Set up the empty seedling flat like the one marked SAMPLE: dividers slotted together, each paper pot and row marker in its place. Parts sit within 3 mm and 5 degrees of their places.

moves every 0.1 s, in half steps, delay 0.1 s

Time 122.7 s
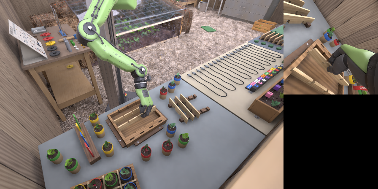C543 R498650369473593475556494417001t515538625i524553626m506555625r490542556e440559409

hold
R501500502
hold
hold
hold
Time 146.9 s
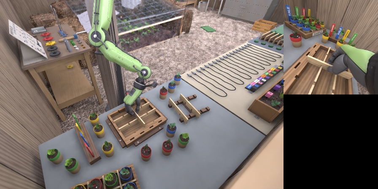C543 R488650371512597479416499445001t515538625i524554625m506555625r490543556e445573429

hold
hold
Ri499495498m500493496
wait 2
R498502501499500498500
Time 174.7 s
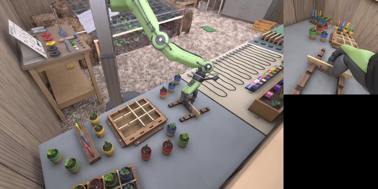C543 R566654391508596474409496459010t515534624i524559625m506559625r490540566e523583440

Rt500504500i500495500m500496500
Rt500504500i500495500m500495500
Rt500499500i500499500m500495500
Rt500502499i499498499m500500499
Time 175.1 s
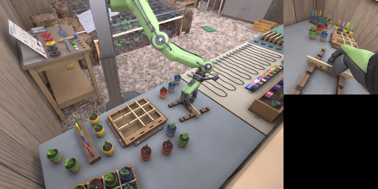C543 R566654391508596474409496459003t515536625i524555626m506555626r490540566e523583440

Rt501508498i499496499m500499499r500500499
Rt501514496i499495498m500497498r500500497
Rt501514495i499493497m500495497
Rm500494497r500500497
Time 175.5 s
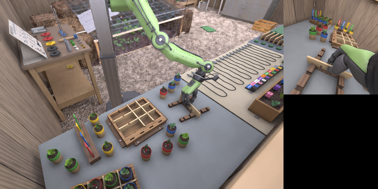C543 R566654391508596474409496459002t515538624i524554626m506555625r490540564e523583440

R500496500i498492497r500500497
R500490500498500500500t501513496
R500482500r500500497
R500476500498500502500
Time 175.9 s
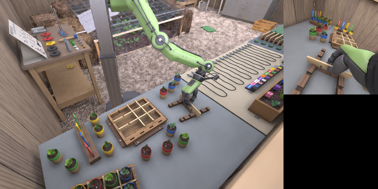C543 R566653391508596473409496459001t515538624i524554625m507555625r490540560e522583440

R504470504498498502500r500501497
R509468511498492502500
R518464522500480500500
R526456536502466498500r500501499
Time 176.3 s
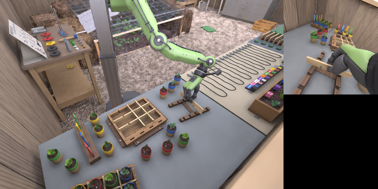C543 R568647392507596472411494455001t515538624i524554625m507555625r490541557e520583438

R533448545504452498500
R533442551504444500500
R531442549504444500500t502513496r500501499
R527448543502448498500
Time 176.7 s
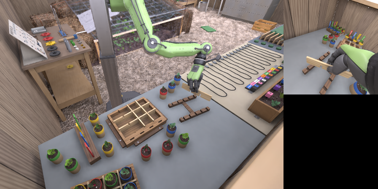C543 R575635402518596480433497426001t515538624i524554625m507555625r490542556e511586435

R522462534500460498500
R514476523500474498500
R509488513500486500500
R505496506500494500500
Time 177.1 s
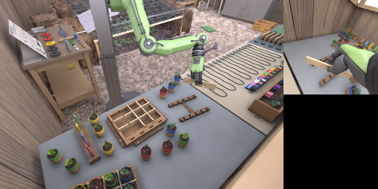C543 R579627409523596485455497411001t515538624i524554626m507555625r490543556e506585432

hold
hold
hold
B500500497
B500500488
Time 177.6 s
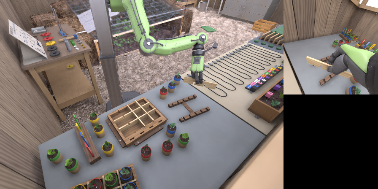C543 R579627409524596486456497410001t515538624i524554626m507555625r490543556e506585432

B500500475
R498500498 B500500462
B500500451
B500500441
